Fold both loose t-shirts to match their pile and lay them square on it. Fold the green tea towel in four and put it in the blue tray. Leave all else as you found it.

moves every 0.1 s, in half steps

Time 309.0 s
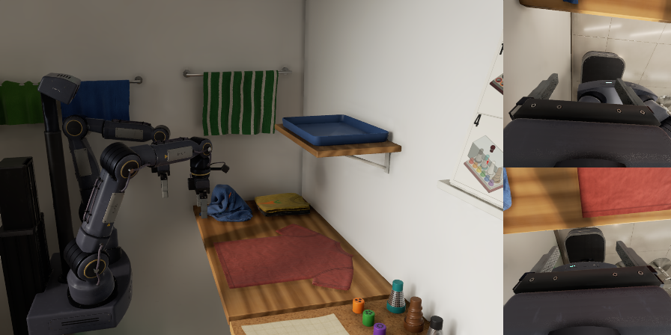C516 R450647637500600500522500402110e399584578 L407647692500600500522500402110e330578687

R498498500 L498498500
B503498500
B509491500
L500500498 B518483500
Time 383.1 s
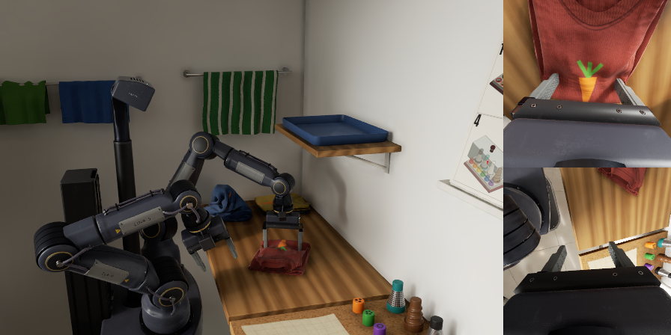C516 R472645537532591527592463513081e382613496 L521676624500600500401500515107e453590652

L501500528500468500500
L499502528500466500500
L497502526500466500500
L495500526502466500500
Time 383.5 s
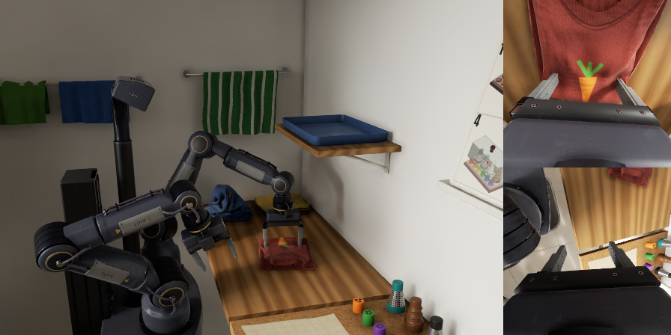C516 R472645537532591527592463513081e382613496 L521676629500600500400500493110e452589653

L493502527502466500500
L491502527500466500500
L489502527500466500500
L489502525500466500500
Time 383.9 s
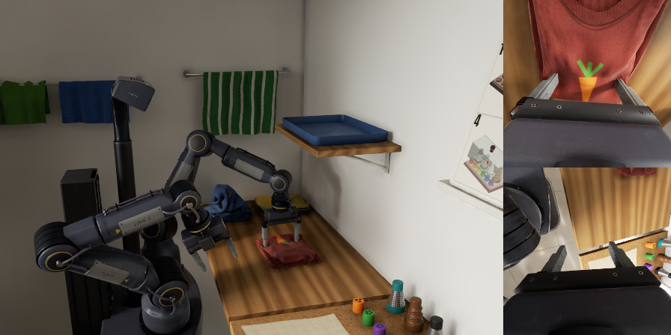C516 R472645537532591527592463513081e382613496 L520676635501600500406501465110e449588654

L488502523500466500500
L486502523500468502500
L483500524500468502500
L483502524500466500500
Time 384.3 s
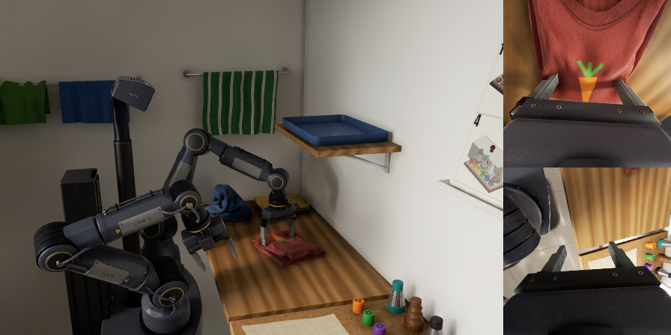C516 R472645537532591527592463513081e382613496 L517676639500600500418500443110e447587655

L482502520500466500500
L480502518500466500500
L480502518500466500500
L480500518500468502500
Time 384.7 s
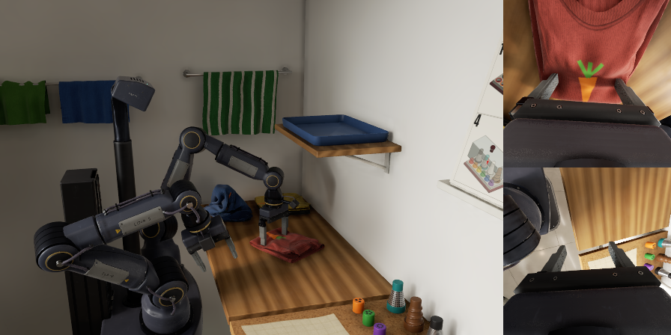C516 R472645537532591527592463513081e382613496 L514677643501600500435500424110e443586656

L476502516500468502500
L476502516502468500500
L475502514502468500500
L475502512500466502500
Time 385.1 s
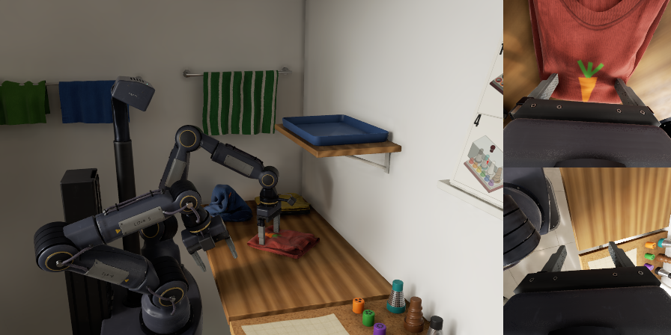C516 R472645537532591527592463513081e382613496 L509676646501600500455501411110e439584656

L475502510500466502500
L473502509500466500500
L471502507500466500500
L473502505500468502500
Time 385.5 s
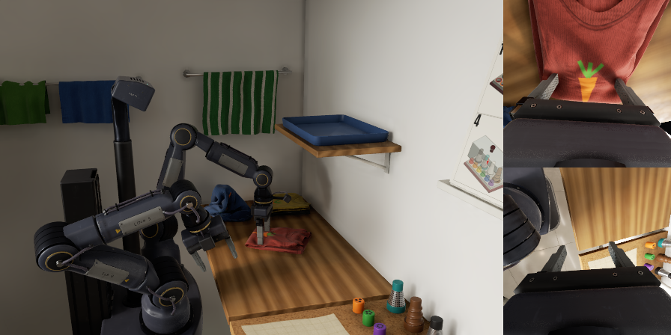C516 R472645537532591527592463513081e382613496 L505677648501600500476500403110e435583657

L474502503500468502500
L472502503500466500500
L472502501500468500500
L474502499500470502500
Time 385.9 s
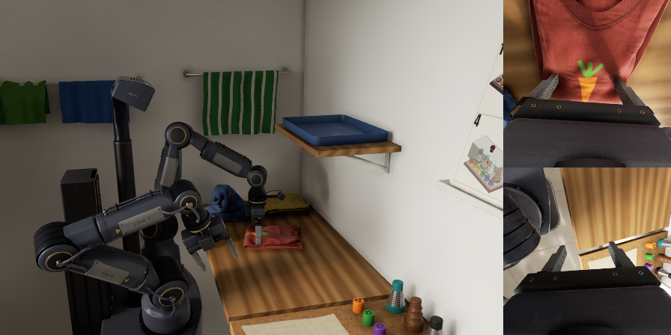C516 R472645537532591527592463513081e382613496 L499677649501600500504500400110e430581657

L478502498500474502500
L482502498500480500500
L486502499500486500500
L486502499500490500500
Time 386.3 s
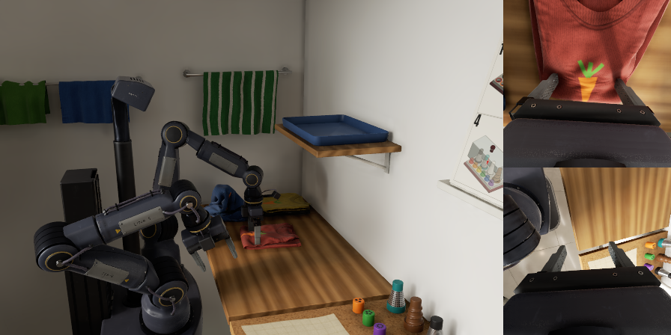C516 R472645537532591527592463513081e382613496 L496677648501600500520500402110e427581657

L480502496
L472502495
L463502492
L455502489
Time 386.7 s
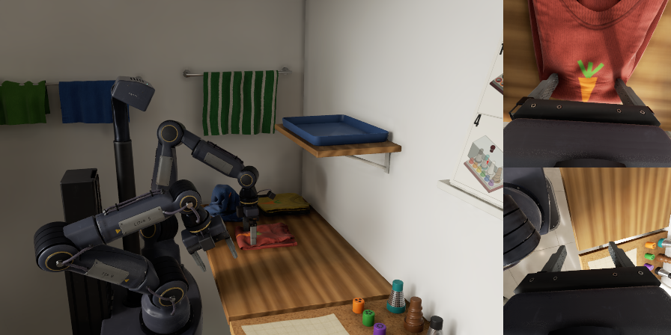C516 R472645537532591527592463513081e382613496 L491677647501600500522500403110e423580659

L451502489
L451502489
L451502491
L453502491
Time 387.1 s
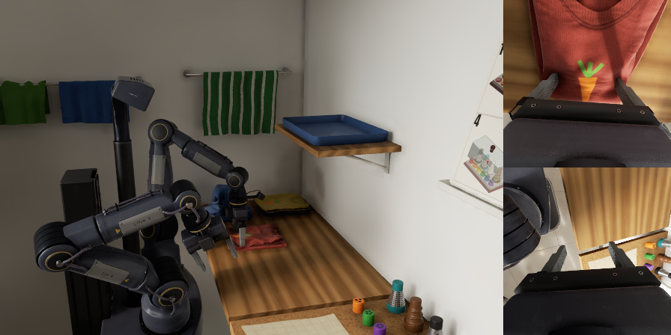C516 R472645537532591527592463513081e382613496 L482677645501600500522500403110e414580663

L457502490
L465502492
L478502496
hold
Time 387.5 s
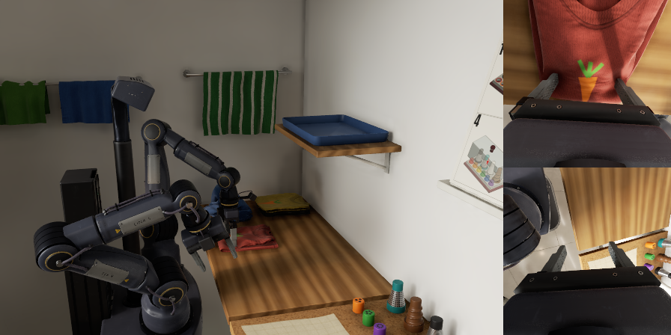C516 R472645537532591527592463513081e382613496 L474677644501600500522500403110e409581666

hold
hold
L494502499
L488502499500500502500
L480500496500498502500
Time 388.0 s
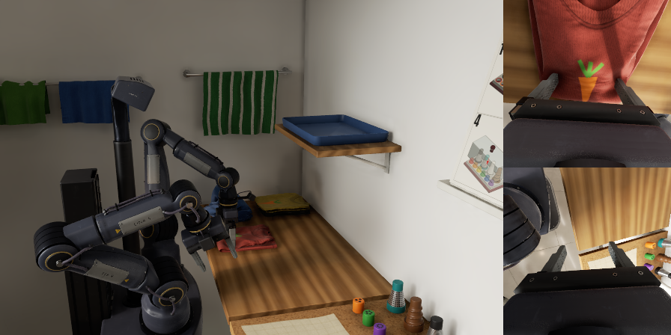C516 R472645537532591527592463513081e382613496 L473677643500600501523500403110e408581666

L471502493500496500500
L463502492498496500500
L459502492498496502500
L457502492500496502500
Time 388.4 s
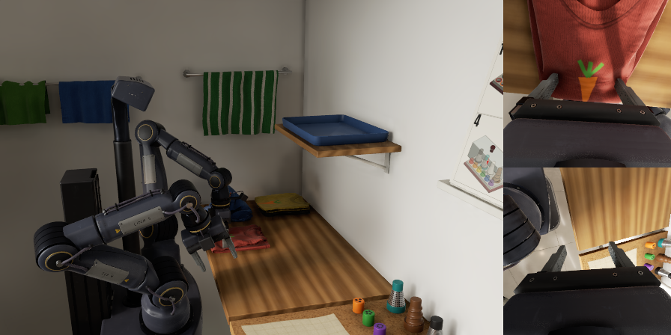C516 R472645537532591527592463513081e382613496 L466677642500600500527500404110e402583670

L457502492500496500500
L459502492500496500500
L463502492
L467502493
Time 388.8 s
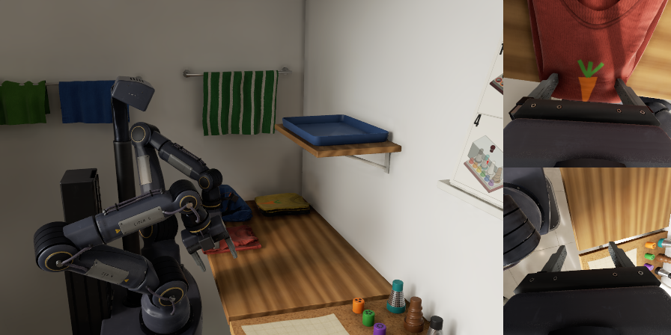C516 R472645537532591527592463513081e382613496 L458677640501600500529500404110e396585674

L475502493500500502500
L482502496
hold
hold
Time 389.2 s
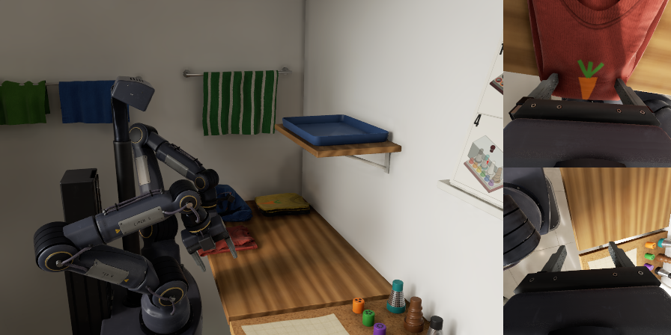C516 R472645537532591527592463513081e382613496 L455677639500600500530500405110e393586676

L496502500
hold
L498498500
L498488500
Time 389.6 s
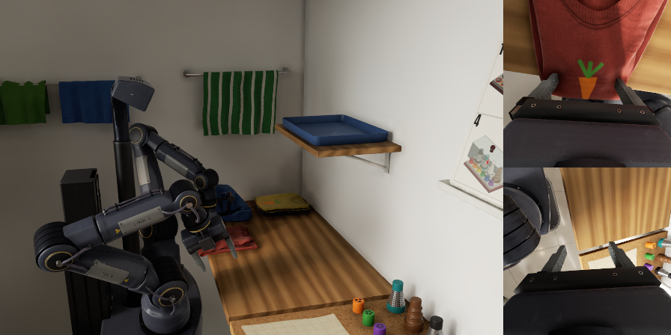C516 R472645537532591527592463513081e382613496 L455676639500600500530500405110e393587676

L498474498
L500462498
L500458500500502500496
L502458502500510498497
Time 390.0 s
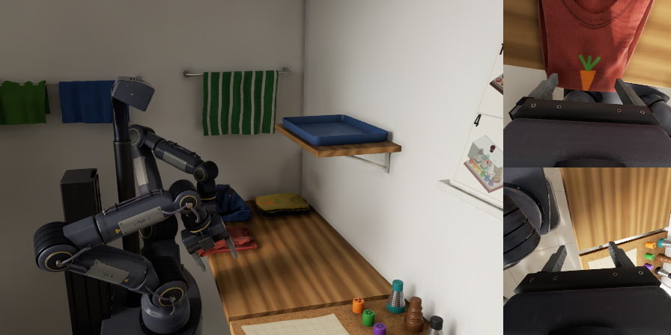C516 R472645537532591527592463513081e382613496 L455668639501600500528500404110e391588678

L504460502500516496494
L504464504500520496500
L505466507503520494495
L509470509503520494500
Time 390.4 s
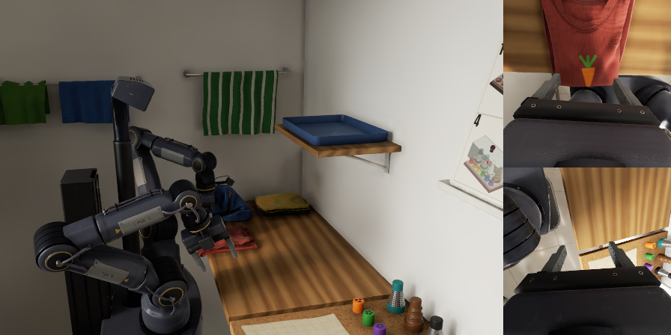C516 R472645537532591527592463513081e382613496 L455661640504600501516500401101e388590680

L509476511502518496500
L507482509502514496500
L505490507500508498500
L504496502500504500500
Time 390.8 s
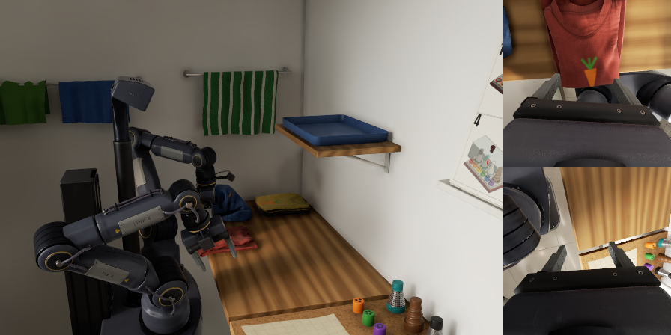C516 R472645537532591527592463513081e382613496 L457657642506600501505501400101e387591681

hold
L500500500
hold
B498500501
B492499504
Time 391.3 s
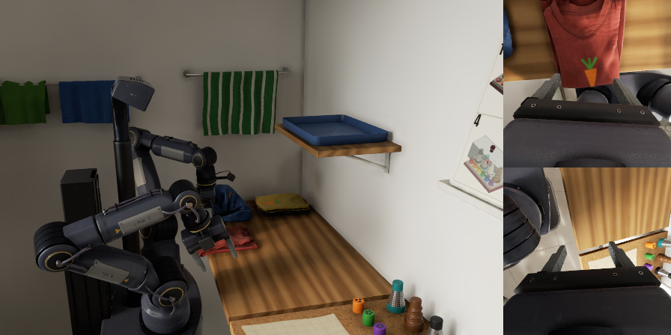C516 R472645537532591527592463513081e382613496 L457657642506600501505501400101e387591681

B481499509
B469498515
L494498499500500498500 B459497520
B450496524
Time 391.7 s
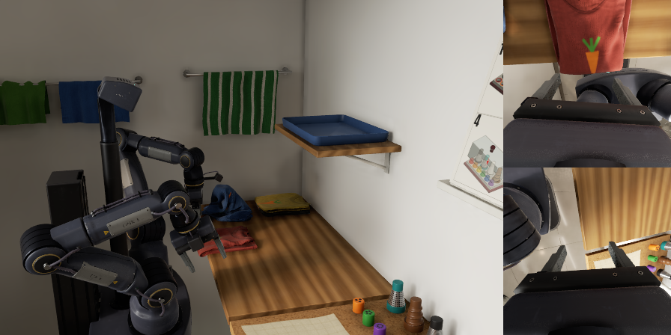C516 R464645536531591528592463516081e374613492 L446657641506600502508501400101e371591677

B442495527
B438494530
B436494531
B434494532
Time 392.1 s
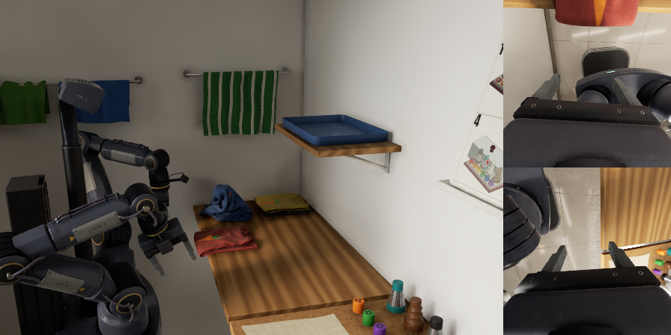C516 R442645532529591531590463525081e358613481 L413657635506600502518501402101e339591665

B435494532
B439495530
B443495527
B451496523
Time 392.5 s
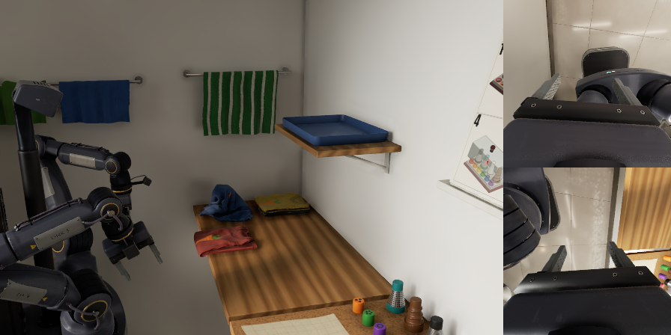C516 R421645527526591533587463533081e342613468 L383657626506600503526501404101e306591649

B461497519
B471498514
B481499510
B492499504
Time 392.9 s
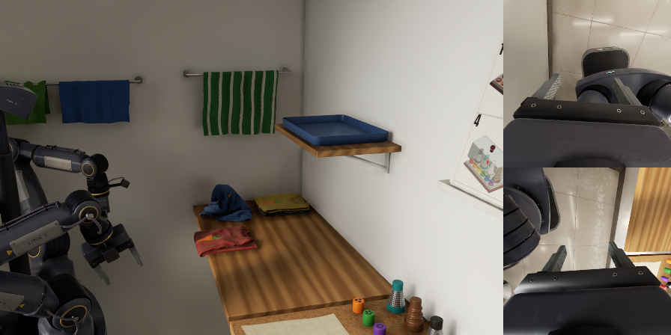C516 R410645523524591535585463537081e335612461 L368657621506600503531501405101e291591641

hold
hold
hold
hold
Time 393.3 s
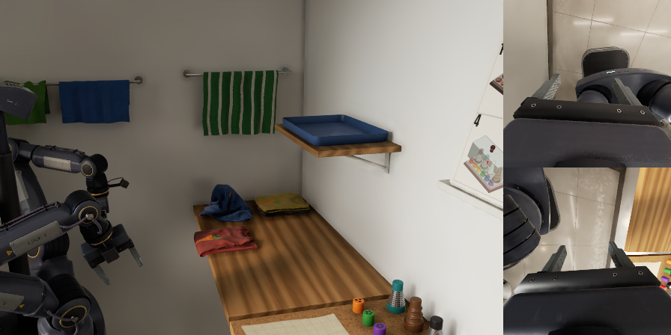C516 R411645523524591535585463537081e335613461 L369657621506600503531501405101e290591640

R503504510502500498500 L508502503504504498500
R508508523505498494500 L518504506510508497497
R514512538507498491500 L527506509516512498500
R518514546509498489497 L533508511520516496500
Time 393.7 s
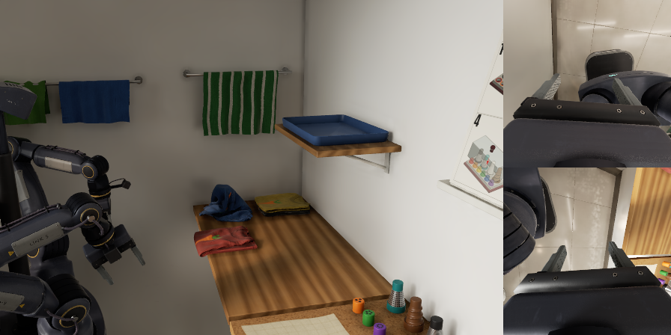C516 R412646528527589538584459536081e336612460 L372658622508599510526508404101e294589639

R519516550509496487500 L539510514523518494500
R521518554511496487500 L541512514525520494496
R521518556511496487500 L541510512525520494500
R521518556512496485500 L541510512525520494500
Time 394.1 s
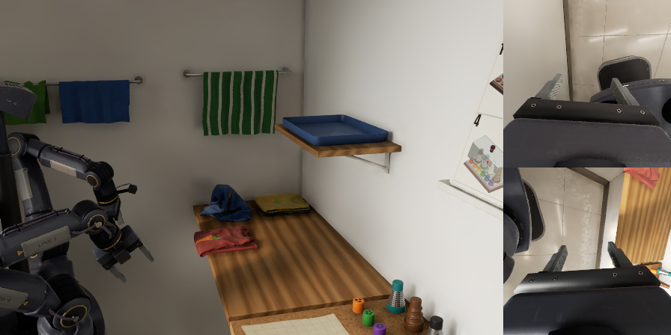C516 R417650539534583545578449535078e340609460 L380660625514596526513524404094e301585636

R521518556512496485500 L541510514525520494500
R521518556512498485500 L541510514525520494497
R521518554511498487500 L539510514525518494500
R521518554511496487500 L539510512525518494500
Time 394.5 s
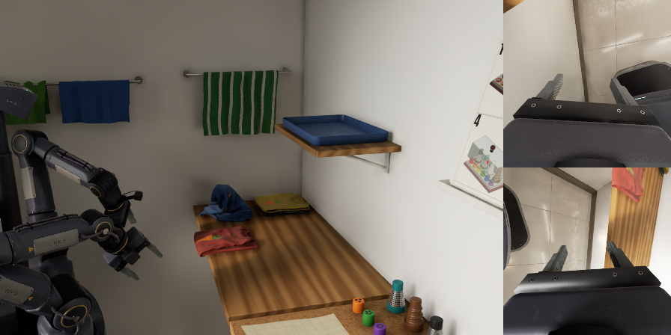C516 R421655552541575552572438532078e345604463 L389663628522589541500542409091e310582633

R519516554510496485500 L539510512525520494500
R519518556512496485500 L541512514525520494496
R521518556512496485500 L539510514525520494500
R521518554511498487500 L539510514525518494500
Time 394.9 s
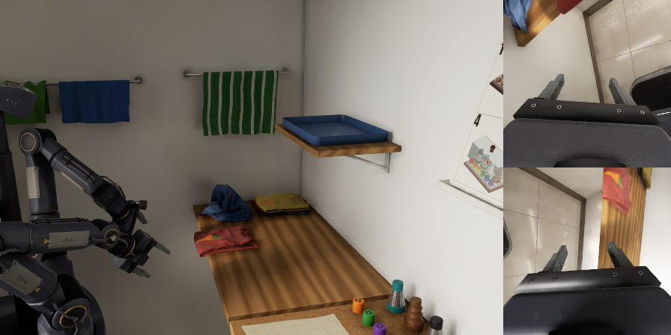C516 R425659564547566559564429529078e353595470 L398665631532579552489558419087e318580629

R519516552509498487500 L537510514523518494500
R519516548509496487500 L535510514522518496497
R516514544509496489500 L533508511520516496500
R512512539509498491500 L527506509517514496500
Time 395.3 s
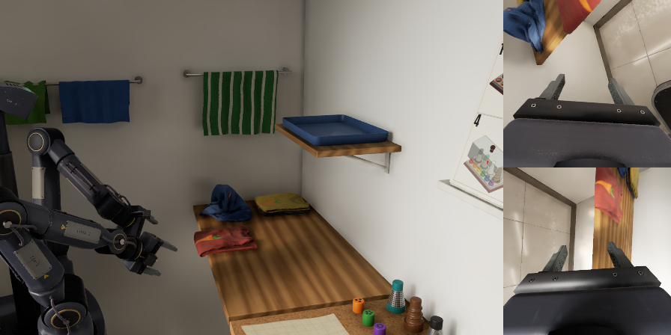C516 R429662574551557564557421525078e359585485 L406667634541569560481571432084e326579625

R510512537507498491500e525470571 L523506508515512495500
R509510533507498493500 L521504508514510497500
R510508525505498492500 L520504506512510497500
R508508523505498494500 L516502504510508497500
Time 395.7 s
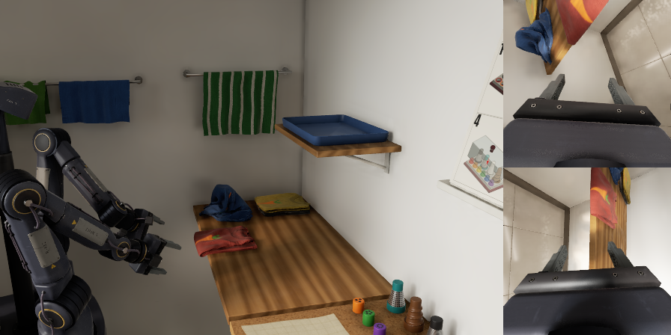C516 R431664581553552567552418522078e365580498 L411668635547562563478577441084e332579623

R506508523505498494500 L514502505508508497500
R506508521505498494500 L514504505508508499500
R506506519503498494500 L514504505510508499497
R506504519503498494500e536498518 L514502503510506499500
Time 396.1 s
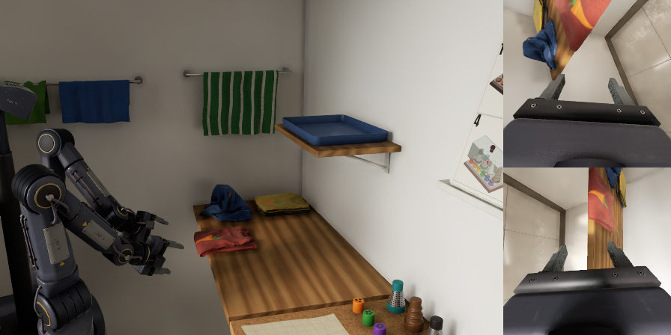C516 R433666586555547569548414520078e374579502 L415669636552556564475582448084e336579621

R506504519504498496500e527496527 L512502503508506497500
R506504517504498496500e510494543 L512502503506506497500
R502506518504498496500e499494554 L510502505508506499500
R502506518502498496500e498496556 L512502505508506499500e516502485
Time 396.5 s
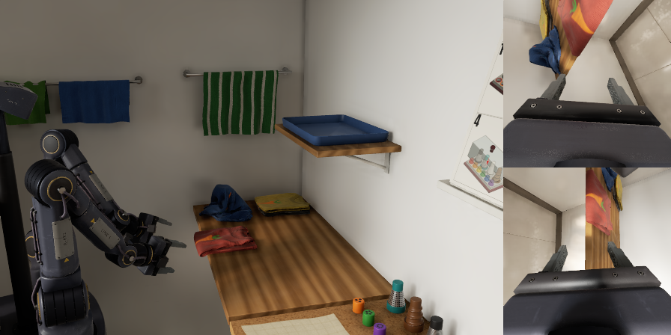C516 R435667590555543571545412518078e377578511 L417670637556552565474585455081e339580620

R506506523505498494497e501498566 L516504504510508497500
R513510535507498491500e506502603 L525506507517514496497
R517518548509498487500e500514641 L535508514522518496500
R519520554509496487500e490530658 L539510514524518496500
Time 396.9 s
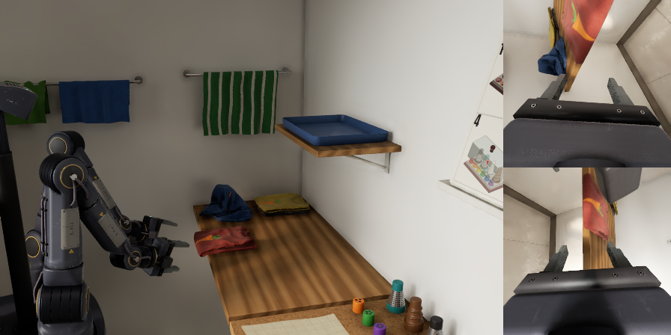C516 R438670597557536574539409514075e377579533 L423672639563543565472590468081e347581616

R517518554511496487500e485544651 L539510512525520494500
R517514550511496487500e485552631 L535508512523518494497
R516514546509496487500e487554607 L531508509520516496497
R511510535507498491500e490544577 L525504507517514496500
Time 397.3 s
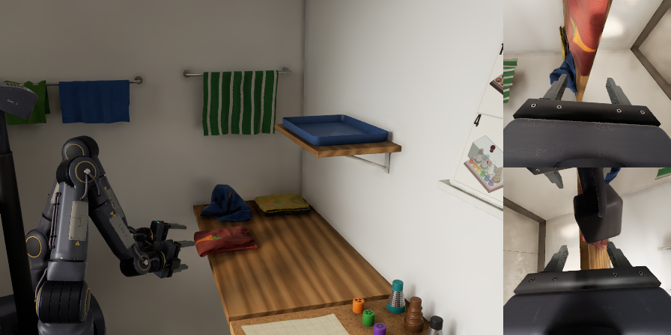C516 R442674609557525578530405508075e374589562 L431674642572530562472595487075e358585614

R508508525505498492500e493534552 L518502504512510497500
Re497518526 L508500501
R500500502
hold
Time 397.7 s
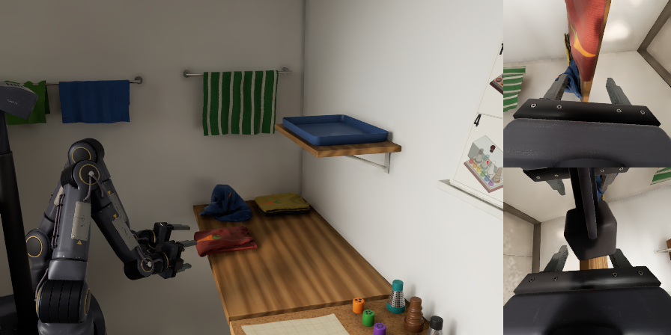C516 R443675612557521579527404506075e373593569 L434674643575525561473596494075e362587613

hold
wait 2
R498498496 L498500498
hold
hold
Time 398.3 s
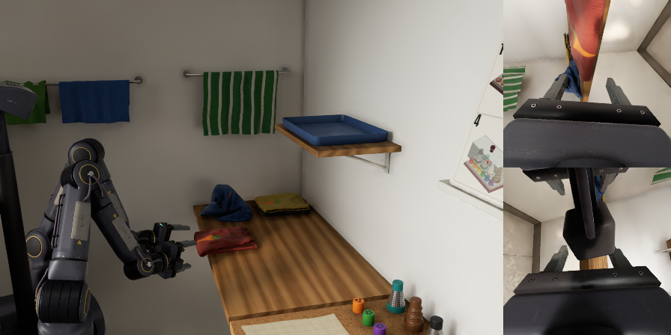C516 R443675612557521579527404507075e373593568 L434675643575525561473596494075e362587613

L498498498
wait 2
R504500504 L504500502
R507502509502500500496e494512516 L509500507500502498496
R512504517e485522529 L517504514
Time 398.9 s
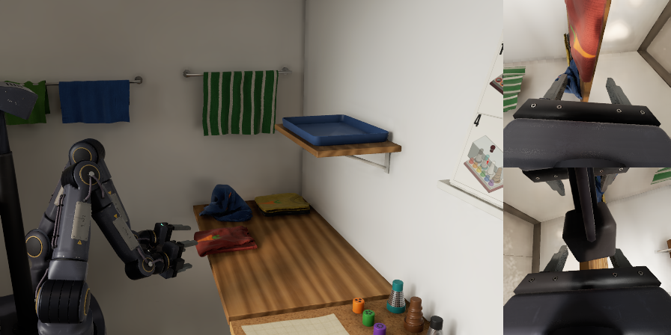C516 R444675613557521579527404506075e372595570 L434675643575525561473596494075e362587614

R518502524500500498494e482528536 L522504518500500498494
R521504528e491526533 L528504521
R521506530500502500497 L530506521502500498497
R521506528502502500500 L528508521
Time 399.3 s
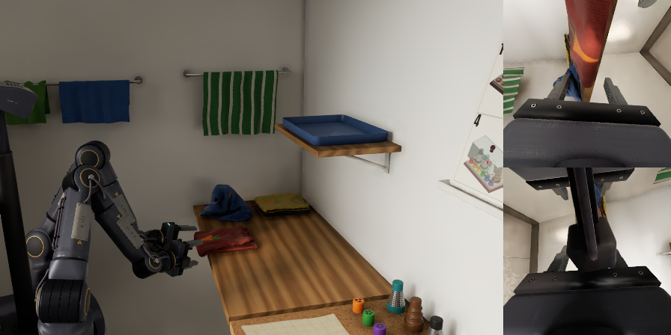C516 R448677619558521579526404506066e370600576 L441676648576524560474596494066e367590615

R522506526 L526506521
R518504524500500498500 L522504518
R512502517 L517502514
R505500509 L509500507
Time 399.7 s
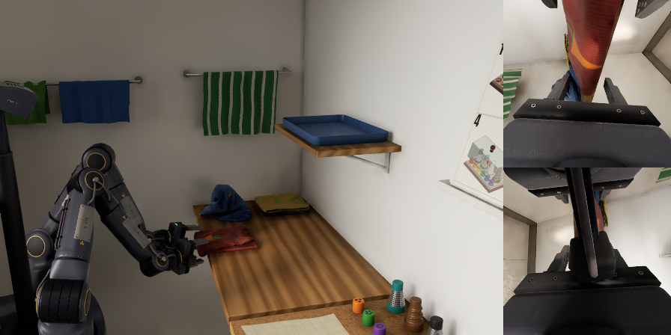C516 R452678625558520579526403506066e372603580 L446678652576523561475597495066e370592617

hold
hold
R500498498500500500484 L498498498500500498484
hold
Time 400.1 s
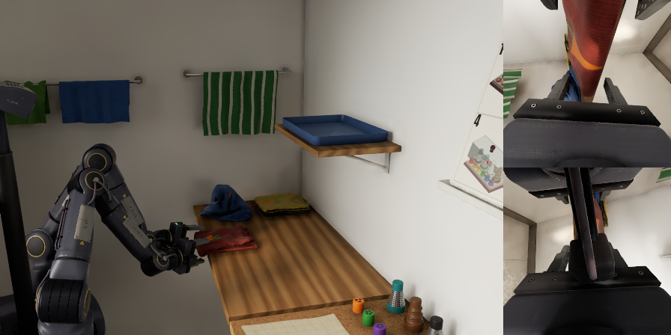C516 R453678625558520579526404506066e372603580 L446678653576523560475597495066e370592617

hold
hold
hold
hold
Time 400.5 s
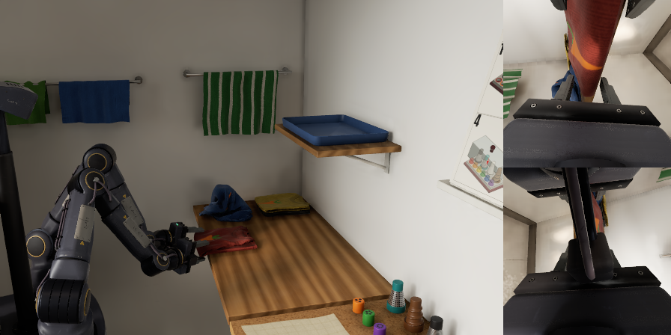C516 R453678625558520579526404506050e372603580 L446678653576523560475597495050e371592617

R498498498502500500485 L498498498500500500485
hold
R498500498500500500497
R498500500500500500490
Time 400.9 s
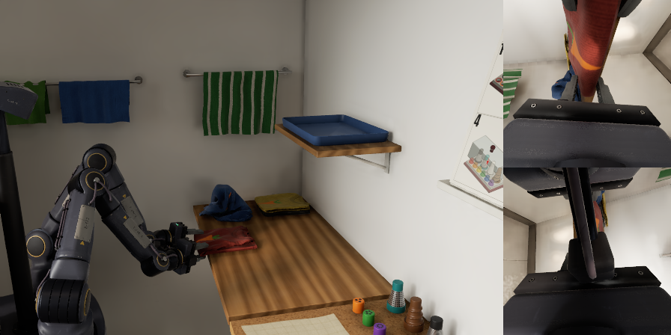C516 R453678625558520579526404505027e372603580 L446678652576523560475597494035e370592617

hold
R498498500500500500510
hold
hold
hold
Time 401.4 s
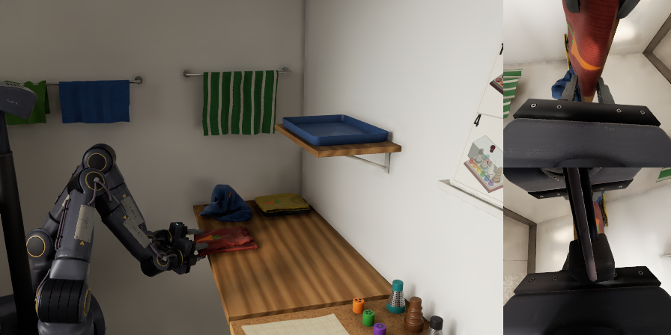C516 R453678625558520579526404505035e372603580 L446678652576523560475597494035e370592617

hold
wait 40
R500498498500500498490 L500500500500500500490
R500498498500500498490 L500500500500500500490
R498498498500500500490 L498498498500500500490
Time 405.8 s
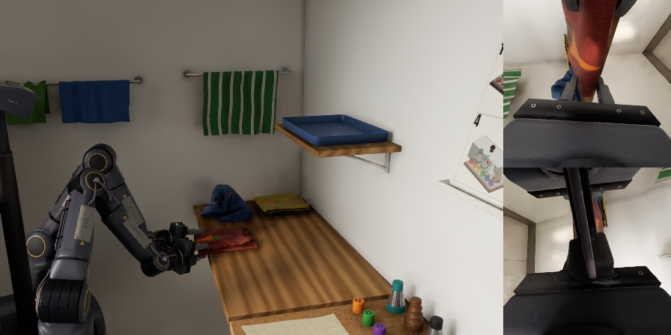C516 R453678625558519579525403505028e372604580 L446678653576523560475597494035e371593617

R498498498500500500490
L498498498500500500490
L500498500500500500492
R498500500500500500492
